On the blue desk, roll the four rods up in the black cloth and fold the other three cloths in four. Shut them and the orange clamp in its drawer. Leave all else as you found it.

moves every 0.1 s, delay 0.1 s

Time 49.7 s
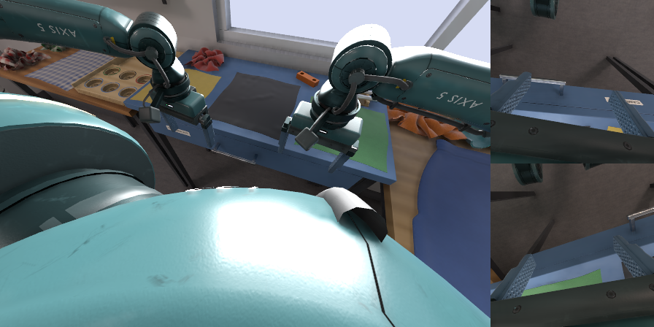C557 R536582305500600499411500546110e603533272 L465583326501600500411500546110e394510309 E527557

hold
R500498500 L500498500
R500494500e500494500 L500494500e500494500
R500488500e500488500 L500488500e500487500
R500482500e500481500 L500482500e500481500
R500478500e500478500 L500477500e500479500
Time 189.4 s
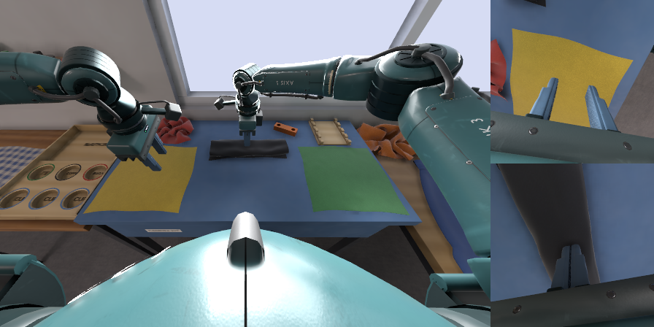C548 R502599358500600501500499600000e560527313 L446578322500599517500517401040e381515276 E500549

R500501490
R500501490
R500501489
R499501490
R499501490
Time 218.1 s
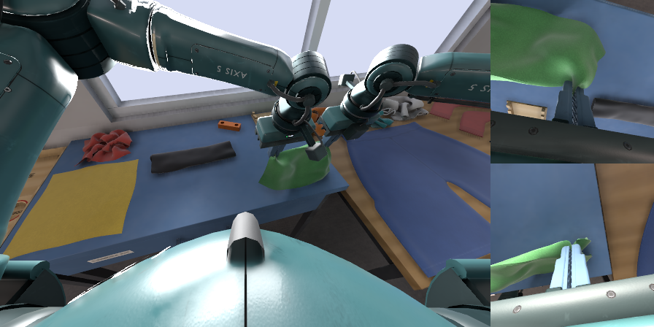C548 R556581338493597523597500526002e620519280 L519579329494597524404500474003e450510308 E500549

R496514517495500499500 L496515517495501499500
R496515516495500499500 L496516516494500499500
R496515515495500499500 L496515515495500498500
R496516515495500499500 L496515514495500498500
R496516516495500498500 L496516515495500499500
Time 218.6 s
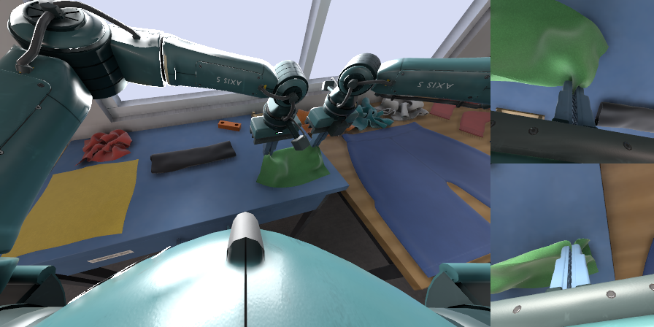C548 R553588346496599515597501526002e612521290 L517587337496599515403500474003e448517311 E500549

R496516516495500498500 L496516515495500499500
R496516516494500499500 L496516516494500499500
R496516517495500499500 L496516517494500498500
R495516518495500499500 L496517517494500498500
R495516516495500498500 L496516516495500498500
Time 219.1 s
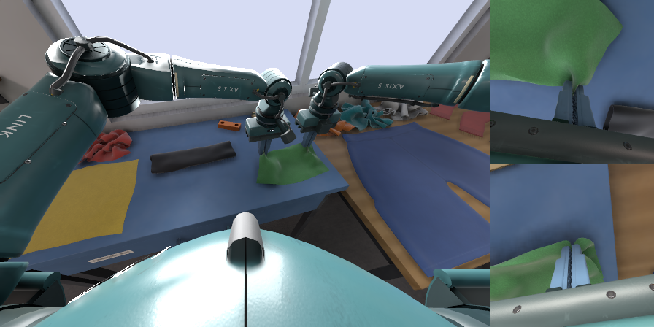C548 R551597355498600504597501526002e603525299 L515596346499600505403500474003e448526313 E500549

R496512512 L497512513
R499508508 L498508508
R500503504500500500500 L499503504
R500501502
hold
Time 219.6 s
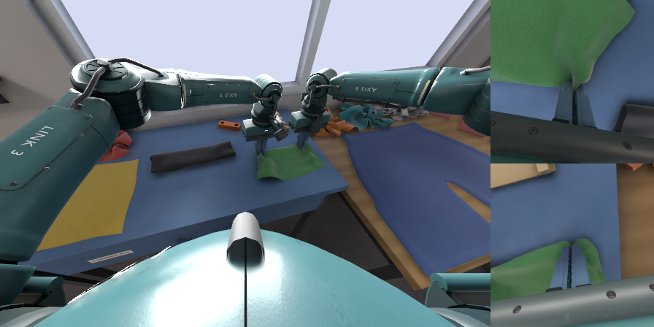C548 R550602360500600499597500526002e596528304 L513601351501600500403501474003e450532313 E500549

hold
L500500500
hold
L500501500
R500502500 L500502500
R501504500500500500508 L499504499499500500507
R502504500 L498503499
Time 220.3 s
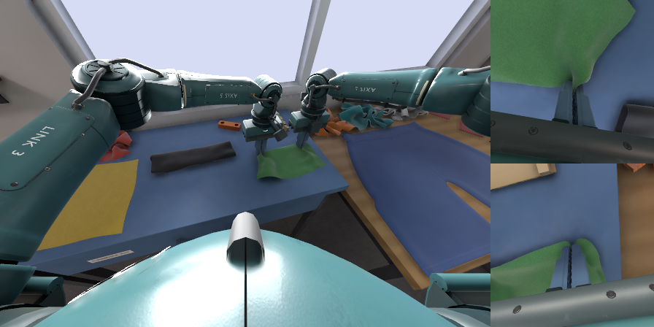C548 R550603360500600499597500526002e596529304 L513602351501600500403501474003e450532313 E500549

R503503501500500500515 L497502499500500500514
R504501501 L496501499
R505501501500500500510 L496501499500500501510
R504501501 L496501499
R504501501500500500511 L496501499500500500510
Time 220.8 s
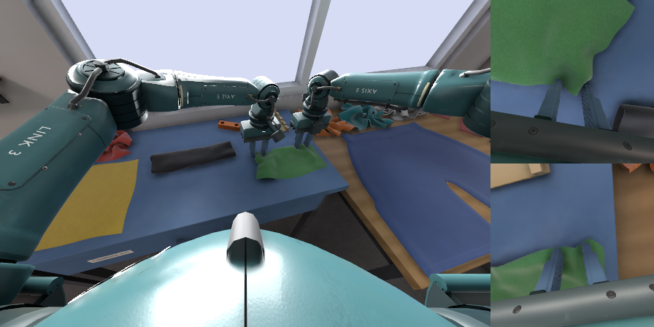C548 R551603361500600500596500526028e596529304 L512602351500600500403500474029e448532313 E500549

R504501501 L495501499
R505501501500500500511 L496501499500500500510
R505501502 L496501499
R504501501 L496501499
R502501501
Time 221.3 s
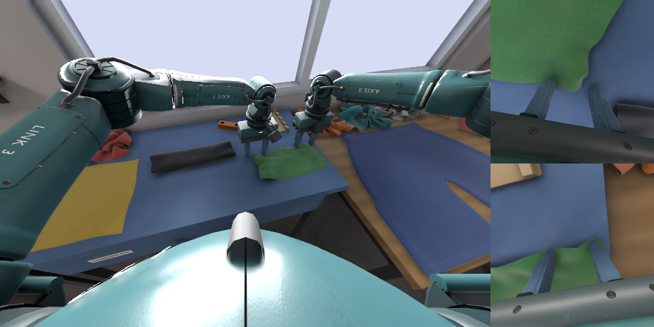C548 R553603361500600500596500526048e597529303 L509602350501600500403501474048e446531314 E500549

hold
hold
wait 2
R501494500 L500494500
R501487500 L500487500
R500482500 L500482501
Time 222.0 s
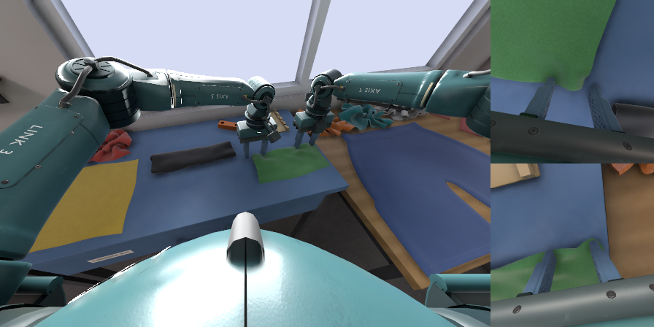C548 R554603361500600499596500526048e597529303 L509601350501600500403501474048e445531313 E500549

R499482500 L497482499500498500500
R497483497 L484483490500492500500
R494484493 L470484480500485500500e464479495
R492484491 L462483475500481500500
R493485491e501489497 L461484475500481501500
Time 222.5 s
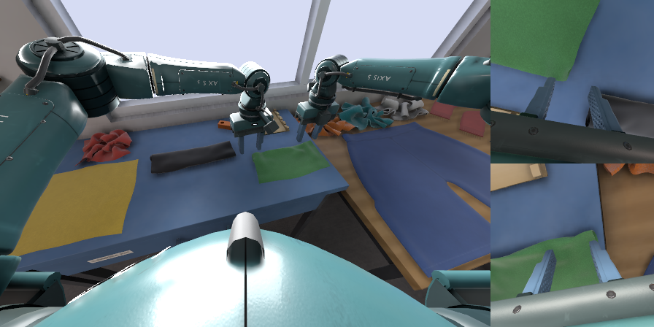C548 R553594360500600500596500526048e598525301 L503592346500600500407501464048e437524312 E500549

R494486492e501490497 L461485475499481501500
R493485492e501491497 L461484474499480500503
R493485491e501491497 L461484474499480500500
R493485491 L461484475499480500500
R493485491 L461484475499480501500
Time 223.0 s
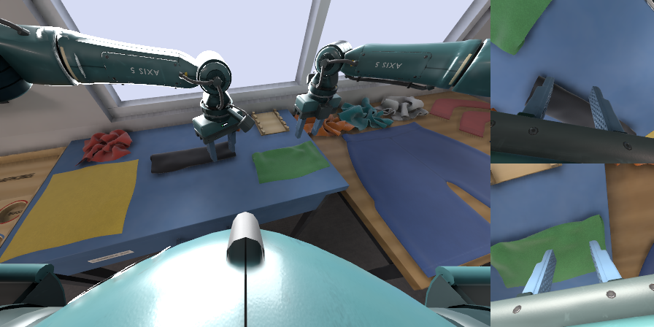C548 R549586356500600500596500526048e599520300 L483584333500600500425500434051e415515305 E500549

R493486492 L463485476500482501500
R496491495 L476491484500489501500
L491497494499495500500
L500500500499499500500
hold
